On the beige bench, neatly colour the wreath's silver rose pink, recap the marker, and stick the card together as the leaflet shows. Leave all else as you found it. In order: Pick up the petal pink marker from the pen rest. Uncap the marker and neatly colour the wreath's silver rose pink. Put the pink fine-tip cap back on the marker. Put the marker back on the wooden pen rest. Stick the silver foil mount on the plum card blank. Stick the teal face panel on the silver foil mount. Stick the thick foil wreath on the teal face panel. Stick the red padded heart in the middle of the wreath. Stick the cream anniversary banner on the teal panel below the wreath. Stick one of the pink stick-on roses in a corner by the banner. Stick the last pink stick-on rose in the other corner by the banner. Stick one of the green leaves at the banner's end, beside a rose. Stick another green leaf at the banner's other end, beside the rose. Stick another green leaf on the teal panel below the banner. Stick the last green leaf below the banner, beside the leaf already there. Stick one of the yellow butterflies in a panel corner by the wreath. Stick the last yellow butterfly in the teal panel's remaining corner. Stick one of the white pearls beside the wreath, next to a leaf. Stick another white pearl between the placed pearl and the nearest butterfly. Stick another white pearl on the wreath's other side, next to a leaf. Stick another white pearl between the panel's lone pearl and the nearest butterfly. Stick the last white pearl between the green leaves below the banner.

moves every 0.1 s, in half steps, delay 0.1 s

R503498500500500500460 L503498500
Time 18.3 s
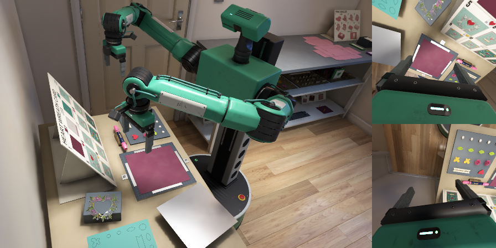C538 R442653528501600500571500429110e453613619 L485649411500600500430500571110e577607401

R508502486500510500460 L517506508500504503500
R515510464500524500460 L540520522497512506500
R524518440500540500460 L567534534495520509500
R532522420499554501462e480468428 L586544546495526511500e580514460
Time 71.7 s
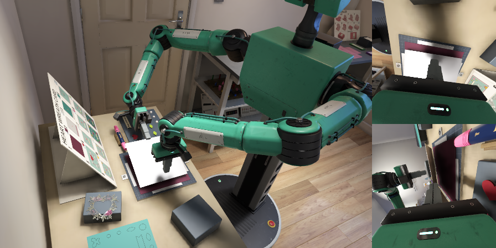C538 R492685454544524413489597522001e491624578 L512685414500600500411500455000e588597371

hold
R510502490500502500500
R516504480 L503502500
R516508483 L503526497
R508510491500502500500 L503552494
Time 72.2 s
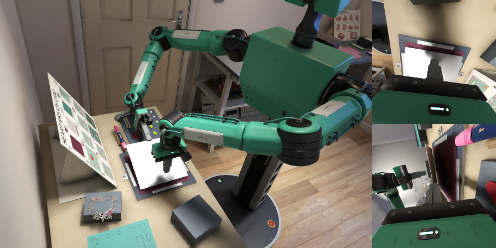C538 R493685451543524413489597522001e491625577 L511685414500600500411500455000e588598371

R504508498 L503558497
L501550499e495532509
L503534500e496520507
L503518500e499512504
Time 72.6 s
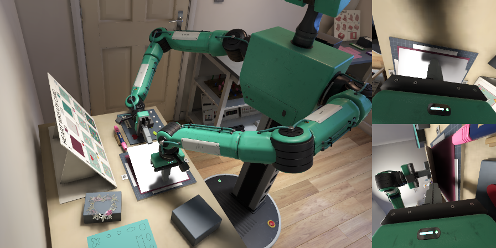C538 R494687450542524413489597522001e491626576 L511697413500600500411500455000e587605372

L504510498e496512504
L504506498e496508504
hold
hold
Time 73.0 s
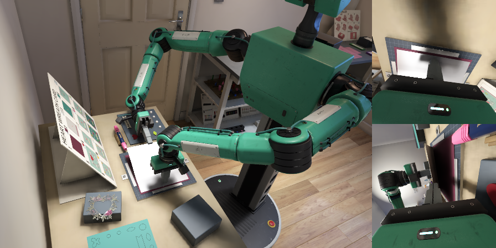C538 R494688450542525413489597522001e491627576 L511699413500600500411500455000e587606372

R501496499499498499516
hold
R503496500
hold
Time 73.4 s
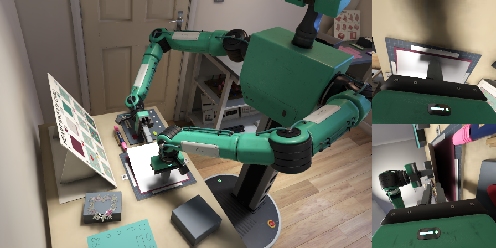C538 R494687450543524413490597522017e491627575 L511699413500600500411500455000e587606372

hold
hold
hold
R499496510
R493492519
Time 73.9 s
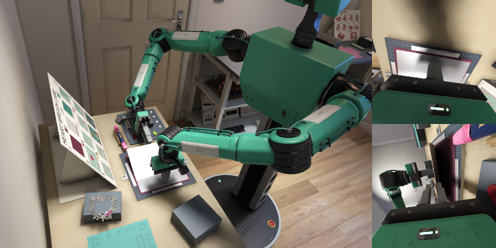C538 R494687450543524413490597522016e491627576 L511699413500600500411500455000e587606372

R489490526
R489490526
R492486520
R495478517 L501496501
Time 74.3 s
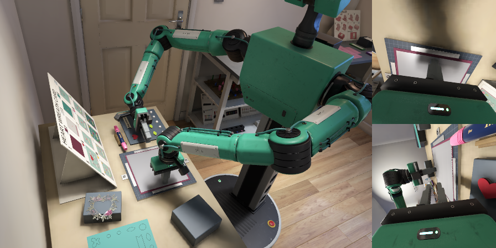C538 R492686455543524413490597522016e492624579 L511700413500600500411500455000e587607373

R496466513 L498486511
R499462510 L491478524
R500474506 L476482554
L464494576e458510559
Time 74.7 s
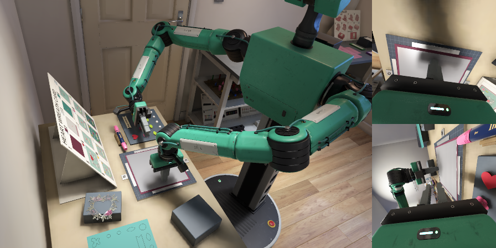C538 R490680458543524413490597522016e493620582 L510698416500600500411500455000e585606374

R501498501 L468504572e462512558
L479508549e472514545
L491512524
L500512506
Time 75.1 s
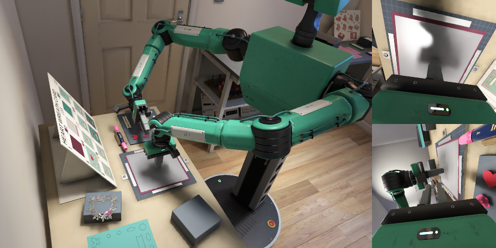C538 R490679458543524413490597522016e493620582 L503698430500600500411500455000e577608385

L503508500
hold
hold
hold
